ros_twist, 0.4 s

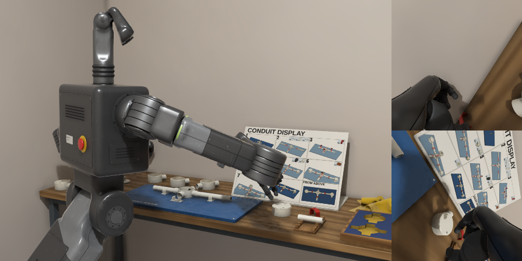R 530 -181 87, 20 -41 -89, 91 42 1, 18, tips 15 24 125, 15 70 126, 6 44 74, -10 40 66, -21 39 59. L 494 636 82, 8 43 -90, -96 -22 -19, 33, tips 15 -14 125, 15 -80 125, 6 -43 74, -10 -40 66, -22 -39 59. Base. Camera -590 -1275 540, 58 80 -15, 81 -59 -1

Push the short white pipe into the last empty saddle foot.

right_twist: {linear: {x: 0.041, y: -0.171, z: -0.026}, angular: {x: -0.20, y: -0.05, z: 0.01}}
right_gripper: {position: 0.018}
right_thumb: {thumb_x: 0.000, thumb_y: 0.000, thumb_z: 0.000}
right_index: {index_x: 0.000, index_y: 0.000, index_z: 0.000}
right_middle: {middle_x: 0.000, middle_y: 0.000, middle_z: 0.000}
right_ring: {ring_x: 0.000, ring_y: 0.000, ring_z: 0.000}
right_little: {little_x: 0.000, little_y: 0.000, little_z: 0.000}
left_twist: {linear: {x: -0.012, y: 0.097, z: -0.034}, angular: {x: 0.22, y: 0.08, z: -0.46}}
left_gripper: {position: 0.033}
left_thumb: {thumb_x: 0.000, thumb_y: 0.000, thumb_z: 0.000}
left_index: {index_x: 0.000, index_y: 0.000, index_z: 0.000}
left_middle: {middle_x: 0.000, middle_y: 0.000, middle_z: 0.000}
left_ring: {ring_x: 0.000, ring_y: 0.000, ring_z: 0.000}
left_little: {little_x: 0.000, little_y: 0.000, little_z: 0.000}
cmd_vel: {linear: {x: 0.000, y: 0.000}, angular: {z: 0.000}}
